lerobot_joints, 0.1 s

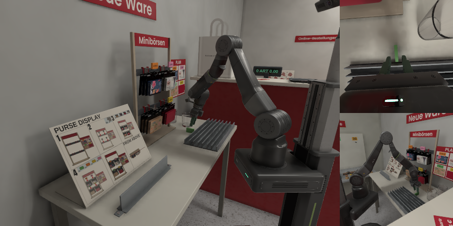R joints 54 45 87 11 35 -34, 352 -469 64, 23 -13 -97, -48 -88 0, 30. Torso joints 523. Base. Camera 534 813 524, -2 -96 -29, -100 2 1
{"j1.pos": 53.9, "j2.pos": 45.4, "j3.pos": 86.7, "j4.pos": 11.2, "j5.pos": 34.6, "j6.pos": -33.9, "grip.pos": 28, "t1.pos": 523.1, "forward.pos": 0.0, "left.pos": 0.0, "turn_left.pos": 0.0}

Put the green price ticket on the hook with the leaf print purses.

{"j1.pos": 53.8, "j2.pos": 46.8, "j3.pos": 86.3, "j4.pos": 11.4, "j5.pos": 33.5, "j6.pos": -33.8, "grip.pos": 28, "t1.pos": 523.1, "forward.pos": 0.0, "left.pos": 0.0, "turn_left.pos": 0.0}
